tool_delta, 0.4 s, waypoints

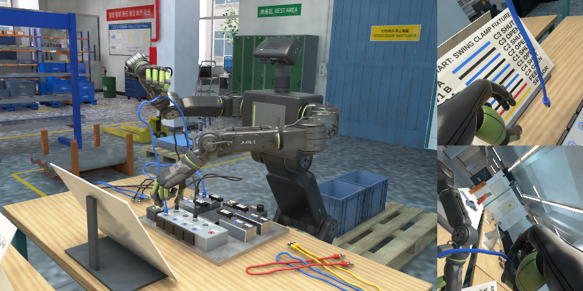R -167 136 1191, 16 76 -63, 58 -59 -56, 0, tips 18 36 107, 19 52 109, 7 45 63, -10 43 56, -22 42 51. L -136 433 1121, -7 98 20, 95 0 32, 34, tips 15 -22 124, 24 -72 125, 6 -72 125, -10 -40 66, -21 -39 60. Base. Camera 612, 1 23 97, 100 -3 0

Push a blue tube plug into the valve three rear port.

R500500500t500508496i501493496m500500500r500500500l500500500 L500500500500500500499t500499500i500500500m500500500r500500499l500500500 B500500500
